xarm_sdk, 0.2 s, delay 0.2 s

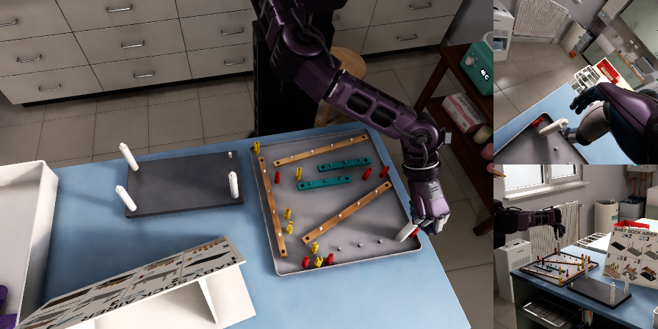R 649 81 134, 2 1 -100, 98 21 2, 31, tips 13 17 104, 20 61 105, 5 61 105, -8 34 55, -18 33 50. Base. Camera 879 -307 809, -53 7 -84, 17 99 -3
arm.set_servo_cartesian([649.0, 81.0, 134.3, 178.6, -0.1, 102.2])
arm.set_gripper_position(331)
arm.move_thumb(12.7, 17.2, 104.1)
arm.move_index(19.9, 61.0, 105.4)
arm.move_middle(5.4, 61.4, 105.3)
arm.move_ring(-8.2, 34.3, 55.1)
arm.move_little(-17.8, 32.6, 50.0)
base.move(0.0, 0.0, 0.0)

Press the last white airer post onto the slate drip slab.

arm.set_servo_cartesian([648.8, 80.0, 95.2, 178.6, -0.2, 102.7])
arm.set_gripper_position(208)
arm.move_thumb(12.8, 22.5, 105.1)
arm.move_index(19.9, 53.6, 105.4)
arm.move_middle(5.4, 54.0, 105.4)
arm.move_ring(-8.2, 34.3, 54.4)
arm.move_little(-17.7, 33.1, 49.5)
base.move(-0.1, 0.0, 0.0)
